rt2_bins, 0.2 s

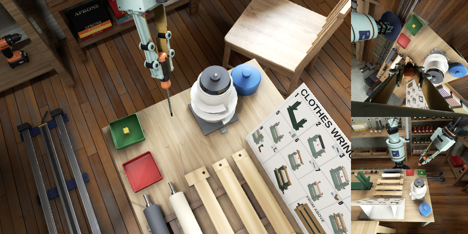R 705 385 365, -12 -48 -87, 81 46 -36, 31. Camera 599 -61 1034, 10 40 -91, 90 -42 -8

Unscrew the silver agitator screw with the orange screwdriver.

0 141 124 145 144 106 76 255
